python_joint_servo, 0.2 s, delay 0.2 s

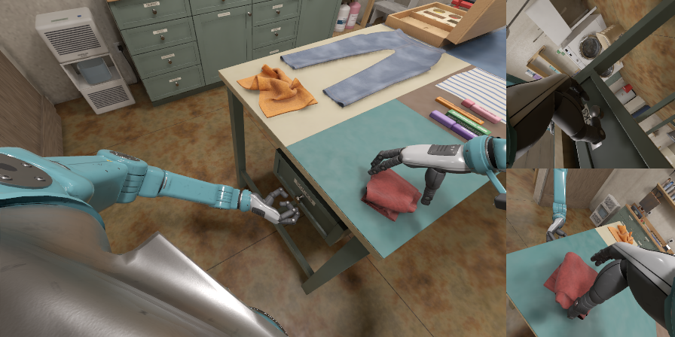R joints 90 31 -87 80 104 -56 -39, 559 -72 872, 0 0 -100, 15 99 0, 96, tips 15 -12 123, 21 106 124, 4 106 126. L joints 38 40 -79 70 18 43 -65, 491 125 683, 90 -43 -8, 43 90 0, 25, tips 16 -19 106, 17 -74 107, 6 -43 74. Torso joints 240. Base. Camera 156 42 1285, 49 34 -80, 58 -82 0
right.servo_j([1.571, 0.537, -1.513, 1.403, 1.808, -0.974, -0.682])
right.gripper.move(0.096)
right.move_thumb(0.015, -0.012, 0.123)
right.move_index(0.021, 0.106, 0.124)
right.move_middle(0.004, 0.106, 0.126)
left.servo_j([0.657, 0.699, -1.378, 1.224, 0.312, 0.754, -1.127])
left.gripper.move(0.025)
left.move_thumb(0.016, -0.019, 0.106)
left.move_index(0.017, -0.074, 0.107)
left.move_middle(0.006, -0.043, 0.074)
torso.move(0.240)
base.move(0.000, 0.000, 0.000)

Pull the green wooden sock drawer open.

right.servo_j([1.495, 0.517, -1.516, 1.353, 1.781, -0.928, -0.736])
right.move_index(0.021, 0.106, 0.125)
left.servo_j([0.716, 0.625, -1.392, 1.124, 0.294, 0.759, -1.073])
